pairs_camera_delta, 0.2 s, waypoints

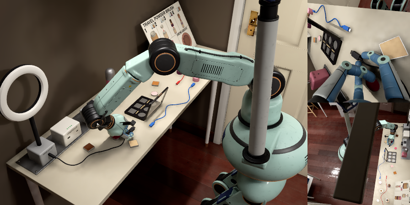R -108 122 1399, 46 28 84, -49 87 -3, 25, tips 0 28 103, 15 8 146, -15 8 146. Base. Camera 1084, 0 -80 -60

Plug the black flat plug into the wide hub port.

position x=+0 y=+3 z=+2 rotation rx=-0.1 ry=+0.0 rz=+0.0 grip=-25 index index_x=-13 index_y=-7 index_z=-7 middle middle_x=+13 middle_y=-7 middle_z=-7 | base forward=+0 left=+0 turn_left=+0.0
